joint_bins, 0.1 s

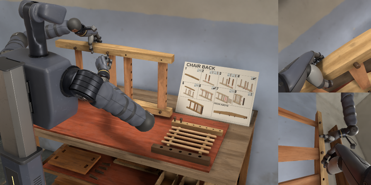R joints 43 24 -68 116 -48 -42 23, 557 49 335, 100 2 -4, 0 84 54, 0, tips 8 46 119, 19 45 119, 6 45 69, -10 40 62, -21 39 56. L joints 89 47 -73 108 48 -83 68, 620 200 370, 25 -3 -97, -96 -16 -24, 74, tips 15 -4 125, 21 -93 125, 4 -92 125, -13 -91 121, -27 -92 108. Torso joints 686. Base. Camera -824 -1064 1000, 75 50 -43, 55 -83 -1

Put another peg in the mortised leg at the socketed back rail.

126 136 131 133 141 122 130 36 128 127 128 128 128 128 128 128 128 128 128 128 128 128 128 131 126 130 126 131 125 126 248 128 127 128 128 128 128 128 128 128 128 128 128 128 128 128 128 128 128 128
